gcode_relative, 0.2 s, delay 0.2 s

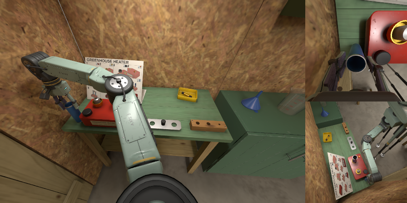R 626 499 928, 0 0 -100, 1 -100 0, 57. Base. Head 5 43. Camera 239 7 1353, 73 6 -68, 9 -100 0

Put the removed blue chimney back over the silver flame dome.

G91 G1 X0.0 Y0.0 Z-0.4
